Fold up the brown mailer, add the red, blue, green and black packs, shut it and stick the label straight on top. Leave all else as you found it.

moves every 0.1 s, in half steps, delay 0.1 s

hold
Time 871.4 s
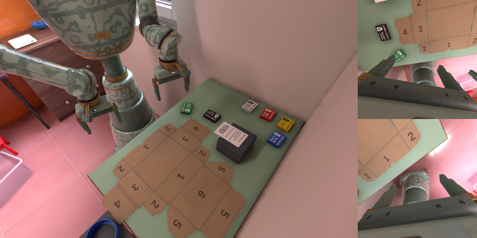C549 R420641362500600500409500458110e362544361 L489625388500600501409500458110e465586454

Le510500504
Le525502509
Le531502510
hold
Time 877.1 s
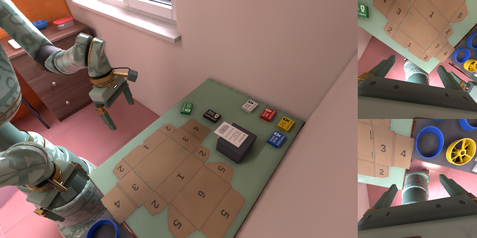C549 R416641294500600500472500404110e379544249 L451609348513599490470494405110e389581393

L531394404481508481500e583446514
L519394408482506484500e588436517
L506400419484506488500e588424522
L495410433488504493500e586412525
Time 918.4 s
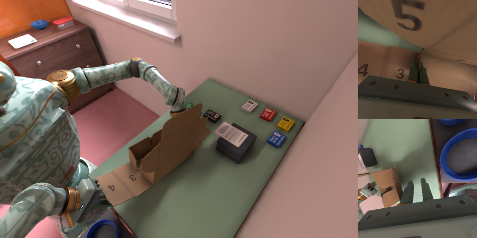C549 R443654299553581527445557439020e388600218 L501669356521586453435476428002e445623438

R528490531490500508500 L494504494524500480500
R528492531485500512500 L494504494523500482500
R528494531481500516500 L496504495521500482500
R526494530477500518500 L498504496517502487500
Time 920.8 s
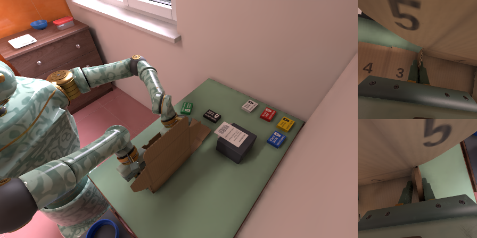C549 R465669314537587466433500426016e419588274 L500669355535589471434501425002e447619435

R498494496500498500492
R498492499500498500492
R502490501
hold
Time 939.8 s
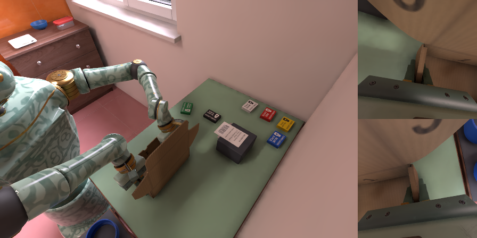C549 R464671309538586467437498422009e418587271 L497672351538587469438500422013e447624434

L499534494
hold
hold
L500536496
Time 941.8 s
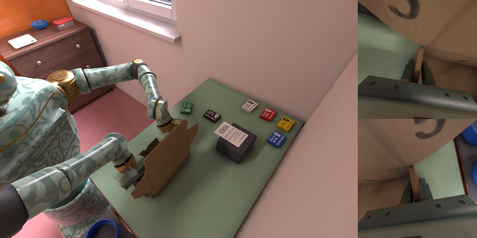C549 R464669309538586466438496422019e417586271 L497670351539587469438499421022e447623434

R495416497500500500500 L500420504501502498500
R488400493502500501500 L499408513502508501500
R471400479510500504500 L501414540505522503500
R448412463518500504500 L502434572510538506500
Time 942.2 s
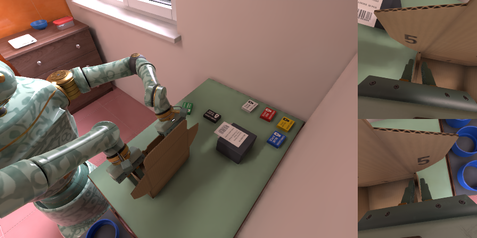C549 R462650307538587468438498422016e410574266 L497652354536587468433500426022e446615436

R428430448525500506500 L504462596512550507500
R418444442526500507510 L503484608513556510508
R417456444526500507500 L505498616515560510500
R422460447525500509504 L506502619516562508515
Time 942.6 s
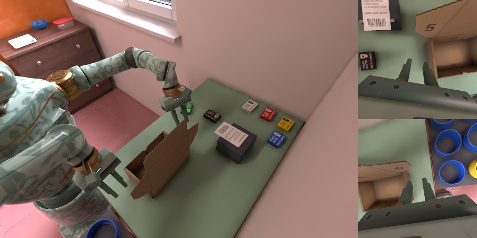C549 R446637296535592485438511422026e395569242 L498647376518592465410501457030e440614446

R437468458519500507500 L506504619517560506500
R454478469514500504500 L508506620517558503518
R475490484508500503500 L509510621518560502500
L509516618518558502509
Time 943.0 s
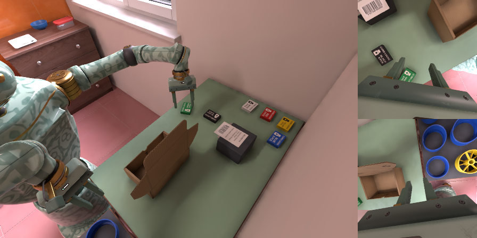C549 R436632290533594495438518423031e384571230 L500648401502596471400501498063e437614449

L508538597516548501500
R500500500 L505560571512534500500
L502564539507518500500
L500552514
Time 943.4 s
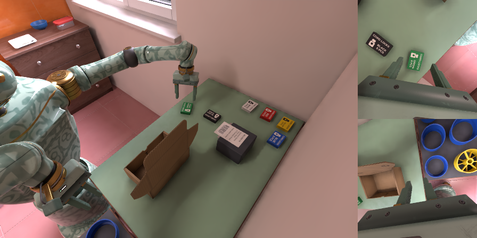C549 R436632290532594495438517423031e384571230 L501657416495598479403500525072e437617450

L499530502
hold
hold
hold
L501518503
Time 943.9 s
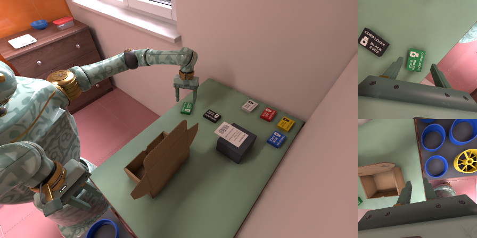C549 R436632290532594495438517423031e384571230 L501661416495598480403500525072e436619450

L502536504500498500497
L502544504
L502540501500498500497
L500534500500500500497
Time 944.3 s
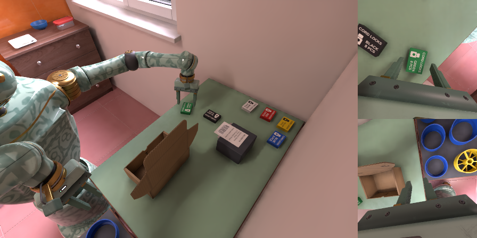C549 R436632290532595495438517423031e384571230 L502668417495598480403500524068e436622450

L498528499500500500497
L498516499500500500496
hold
hold
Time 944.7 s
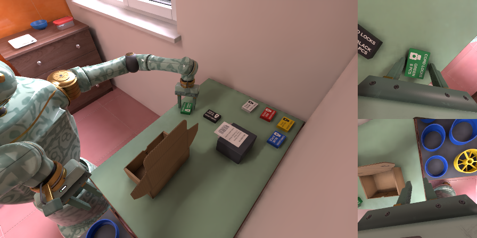C549 R436632290532595495438517423031e384571230 L502673417495598480403499524062e436624450

L500498500500500500497
hold
L497500501500500500497
L497500501
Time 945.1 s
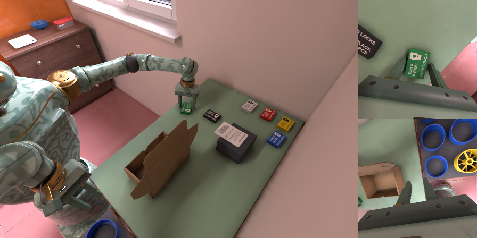C549 R436632290532595495438517423031e384571230 L502673417494598480403499524056e436624450

L499498502500500500497
L500498500
L498498499500500500497
hold
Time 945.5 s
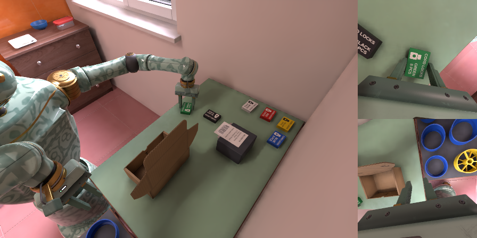C549 R436632290532595495438517423031e384571230 L502673417494598480403499524050e436624450

L500500500501500498497
hold
L500500500500500500497
L497500501500500500497
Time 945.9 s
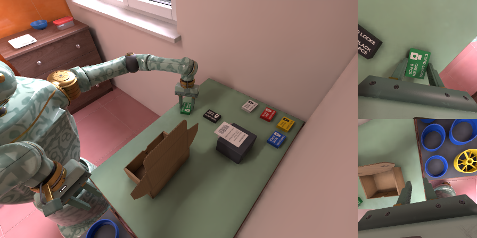C549 R436632290532594495438517423031e384571230 L502673417495598480403500524049e436624450

L498500499500500500497e499492502
hold
hold
L499498502500500500497
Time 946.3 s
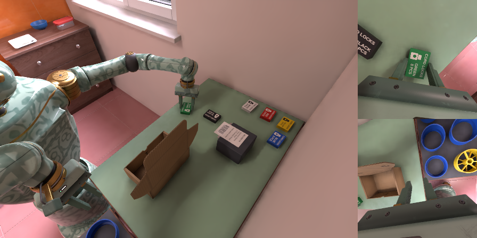C549 R436632290532594495438517423031e384571230 L502673417495598480403500524048e436623450

L499494502
L499474502
L498446499
L497418493500498500500
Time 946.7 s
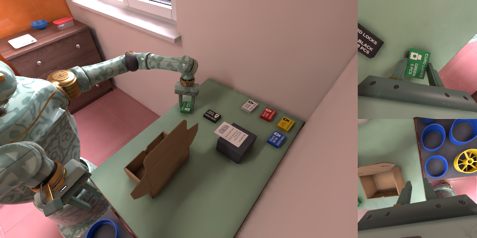C549 R436632290532595495438517423031e384571230 L501668417495598480403500524048e436621450

L495402485500494500500
L484408457500486500500
L474428428500476500500
L466458403500466500500
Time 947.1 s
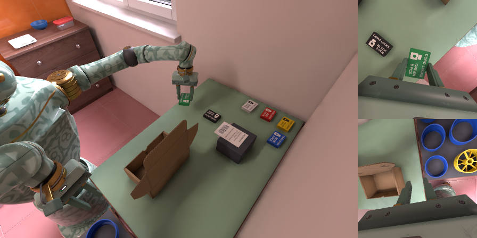C549 R436632290532595495438517423031e384571230 L499650409497598480401500514048e437614450

L463482392500462500500
L461496389499460502500
L460498386499460502500
L459500387500460500500
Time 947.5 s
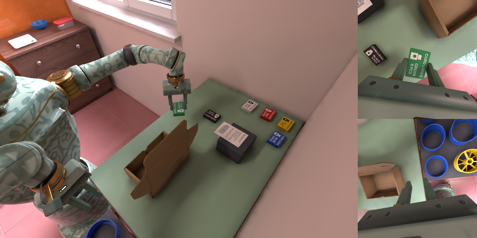C549 R436632290532595495438517423031e384571230 L491648386503598480401500486048e440612446

L459500387498460499500
L461500389497460501500
L461498389499460502500
L461498389499460502500
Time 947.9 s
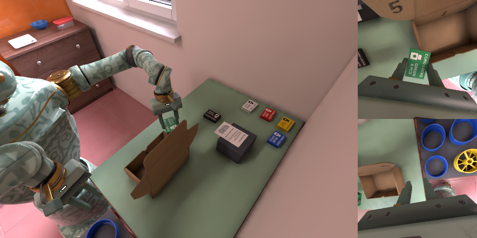C549 R436632290532595495438517423031e384571230 L483648363508598482409500458048e446608435

L461500389498460499500
L461500389498460499500
L460500390498462499500
L464500395500464500500
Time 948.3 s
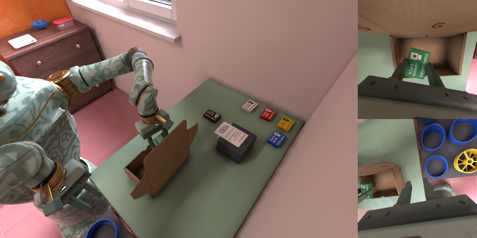C549 R436632290532595495438517423031e384571230 L475648339514598485425500434048e453602418

L466502408499466502500
L476510433497476501500
L487518461498486499500
L495516485
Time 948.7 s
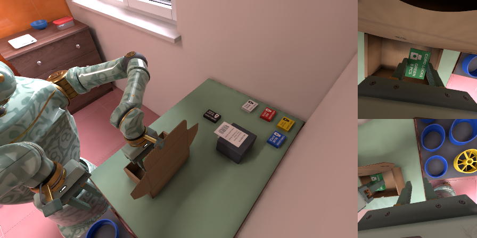C549 R436632290532595495438517423031e384571230 L470651324516598488438500422048e454599403

hold
hold
hold
L499520497500498500500
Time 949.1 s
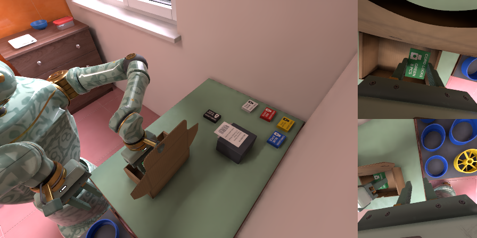C549 R436632290532595495438517423031e384571230 L470651324516598487438500422048e454599403

L500544496
L502564497500498500500
L502570497
L499564497
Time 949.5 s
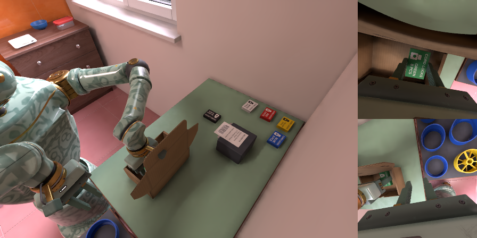C549 R436633290532595495438517423031e384571230 L471663323516598488439500421048e456606402

L498550499
L499536502
L499526502500498500510
L500514500
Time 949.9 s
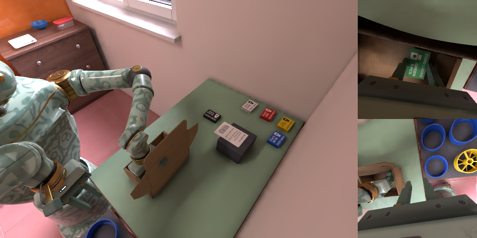C549 R436632290532595495438517423031e384571230 L471672323516598488439500420054e456612401

hold
hold
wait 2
L499470502
L499440502
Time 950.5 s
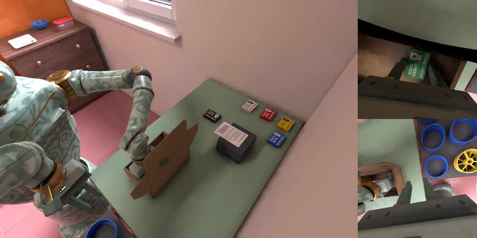C549 R436633290532595495438517423031e384571230 L471673323516598488440500420058e456611401

L502410504
L509398512
L530408540498502499500
L552436568497502498500
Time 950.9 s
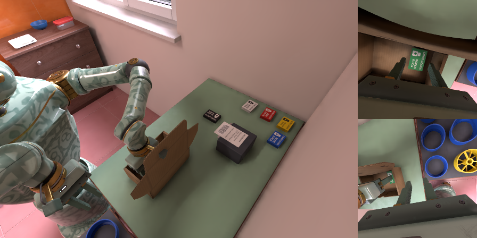C549 R436632290532595495438517423031e384571230 L472654325516598487440500420058e454600405

L571464591498502496500
L576484597498502496500
L575494599498502496500
L577496600498500496503
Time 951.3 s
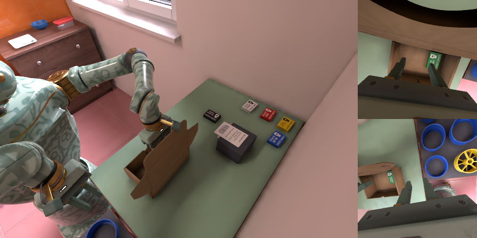C549 R436633290532595495438517423031e384571230 L487647343518597485438499421058e452602421

L579496601498500496500
L578498598498502496500
L576498597498502496500
L577500600499502494505
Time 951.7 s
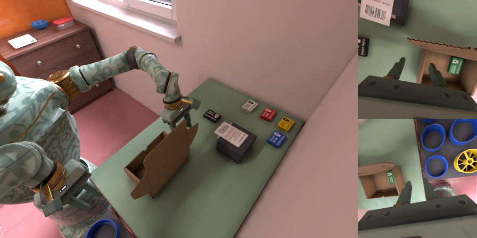C549 R436632290532594495438517423031e384571230 L503647364520596482437499422061e448607431

L575500599499502494500
L577502600498500496503
L579500596498500496500
L576506594498502496500
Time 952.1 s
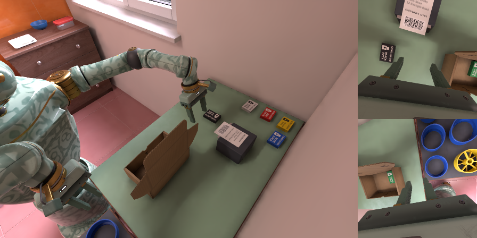C549 R436632290532594495438517423031e384571230 L519647385522596480437499423069e448610433

L564528580499502494500
L549552561499500494500
L530560535
L511552512501500498503
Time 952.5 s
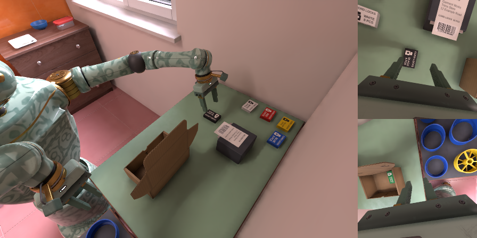C549 R436632290532594495438517423031e384571230 L531655401524595479436499423069e449614431

L501530498
hold
L498500499
hold
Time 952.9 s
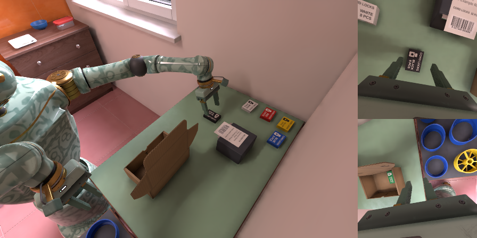C549 R436632290532595495438517423031e384571230 L532661401524595479435500424072e449616431

hold
hold
L501518503
L503536507500500500497e497510501
L503546507
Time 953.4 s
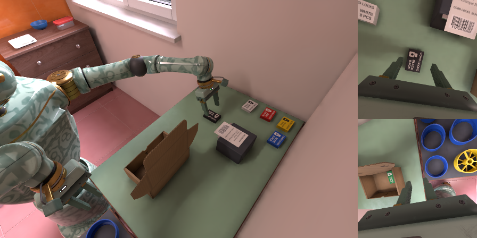C549 R436632290532594495438517423031e384571230 L532663401524595479435500424072e449618431

L501540503498500499497
L499536502
L499528502500500500497
L498516499
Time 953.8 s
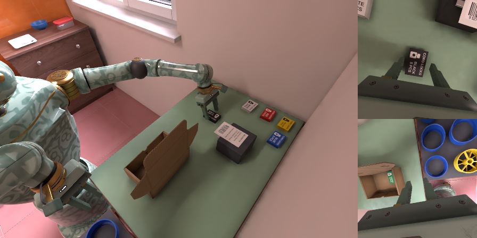C549 R436632290532595495438517423031e384571230 L532672402524595479435500424063e449621431

L498504499
hold
L499498502500500500497
hold
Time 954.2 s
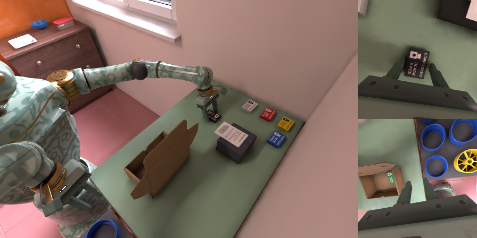C549 R436632290532595495438517423031e384571230 L532673402524595479435500424060e449621431

L498498499500500500497
hold
L500498500500500500497
hold
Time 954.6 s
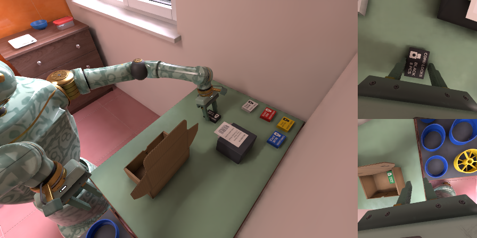C549 R436632290532595495438517423031e384571230 L532673402524595479435500424054e449621431

L500498500500500500497
hold
L497498501500500500497
hold
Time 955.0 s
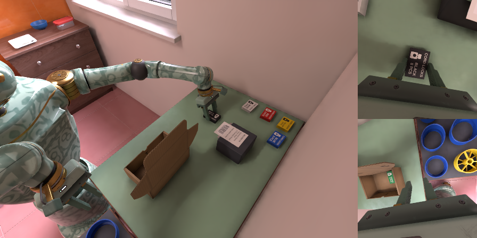C549 R436632290532595495438517423031e384571230 L533673402524595479435500424049e449621430

L499500502500500500497
L500500500
L498498499500500500497
L498498499500500500497
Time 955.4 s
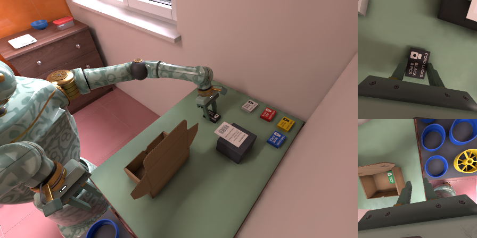C549 R436632290532595495438517423031e384571230 L532673402524595479435499424049e449621430

hold
L500500500498500499497
hold
hold
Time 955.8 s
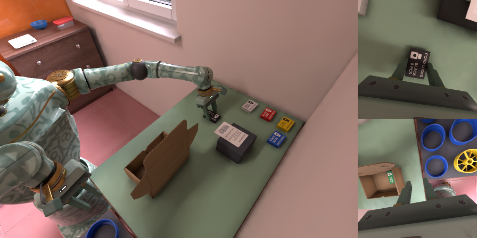C549 R436632290532595495438517423031e384571230 L532673402524595479435499424048e449621431

L499500502
hold
L499486502
L499460502
L498428496501500498500
L494404491
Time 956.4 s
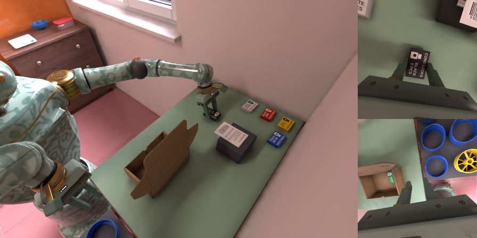C549 R436633290532595495438517423031e384571230 L532666402525595479435499424048e449618431

L478402475
L458416450
L441444428e488470523
L429472413502498501500
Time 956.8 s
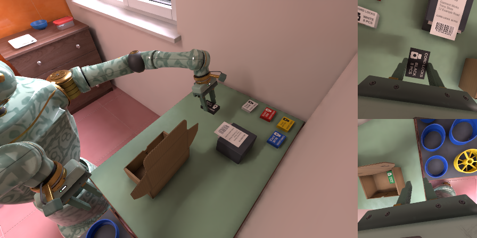C549 R436633290532595495438517423031e384571230 L525649393525594479436500424048e447611434

L423490407
L424498403499498502500
L424500406
L423502405499498502500
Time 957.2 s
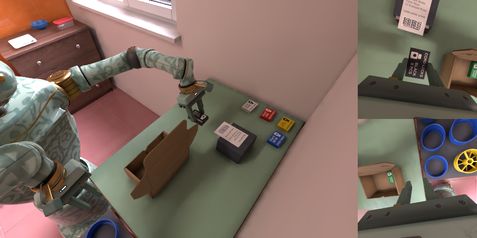C549 R436632290532595495438517423031e384571230 L510648373525595480437500422048e447609435

L422500402
L423500400
L424500403499498502500
L424500406
